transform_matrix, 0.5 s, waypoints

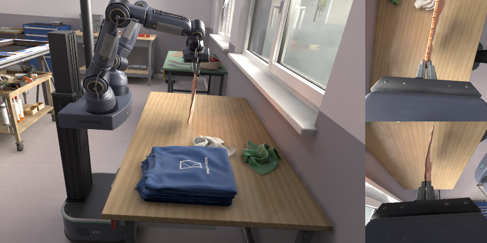R 525 -140 1147, 10 50 -86, -99 5 -9, 3. L 530 119 1094, 14 -34 -93, -99 -8 -12, 4. Base. Camera 425 -1348 1421, 4 91 -41, 100 -1 7
right matrix: 0.003 -0.995 0.104 0.525 -0.865 0.050 0.500 -0.140 -0.502 -0.092 -0.860 1.147; gripper: 0.003
left matrix: 0.033 -0.990 0.141 0.530 -0.935 -0.080 -0.345 0.119 0.352 -0.120 -0.928 1.094; gripper: 0.004
base: 0.000 0.000 0.000

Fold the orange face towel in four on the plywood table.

right matrix: 0.021 -0.989 0.146 0.534 -0.822 0.065 0.565 -0.146 -0.569 -0.132 -0.812 1.141; gripper: 0.000
left matrix: -0.032 -0.990 0.135 0.541 -0.984 0.008 -0.180 0.120 0.177 -0.139 -0.974 1.140; gripper: 0.005
